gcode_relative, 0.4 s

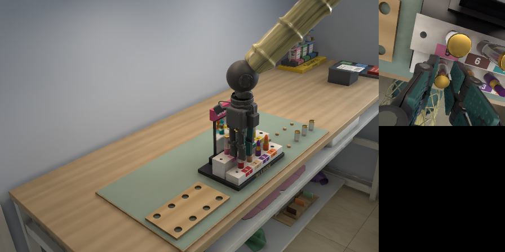R 632 -86 968, 0 0 -100, 0 -100 0, 20. Base. Camera 82 685 1519, 63 -64 -44, -73 -68 -5

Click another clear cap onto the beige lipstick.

G91 G1 X0.3 Y-0.4 Z4.8 A0.0 B0.0 C0.0 S29.4
